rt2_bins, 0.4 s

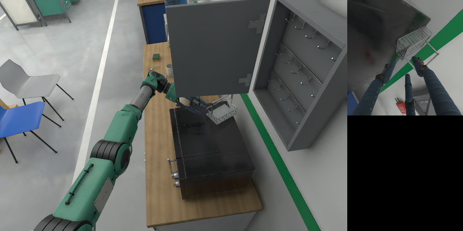R 600 847 1238, 80 -44 -41, 49 87 1, 56. Camera 437 89 2034, 1 68 -74, 99 -11 -9

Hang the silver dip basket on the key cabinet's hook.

0 141 123 122 126 129 125 144
